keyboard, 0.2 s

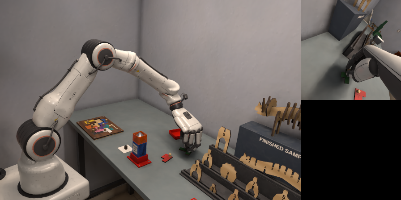R 215 616 1050, 1 100 0, 69 0 -72, 1, tips 21 56 177, 34 79 178, 9 77 177, -14 58 88, -31 57 80. Base. Camera 665, 2 34 94, 100 -5 0

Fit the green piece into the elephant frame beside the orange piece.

> r1 x1
